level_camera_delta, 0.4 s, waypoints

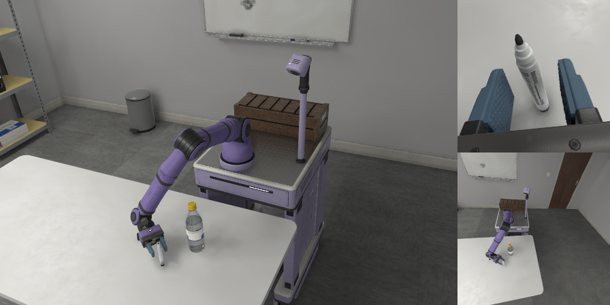R -356 1216 1256, 49 30 -82, -86 1 -52, 45. Camera 2128, -3 52 86, 100 5 0

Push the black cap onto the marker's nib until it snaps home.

R458492560526535510500
